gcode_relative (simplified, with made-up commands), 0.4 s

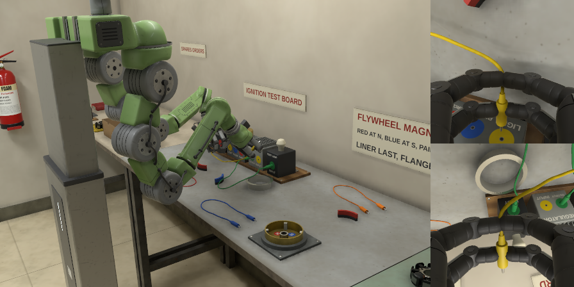R 491 -89 149, 64 17 -75, -6 98 17, 0, tips 17 -5 129, 18 3 129, -18 10 128, -18 -11 128. L 549 258 46, 1 -37 -93, 0 93 -37, 0, tips 18 5 130, 18 -5 130, -18 -10 129, -18 10 129. Base. Camera -391 -1337 673, 48 82 -30, 85 -52 -5

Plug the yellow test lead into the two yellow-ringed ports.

T2 G91 G1 X3.5 Y-0.6 Z0.1
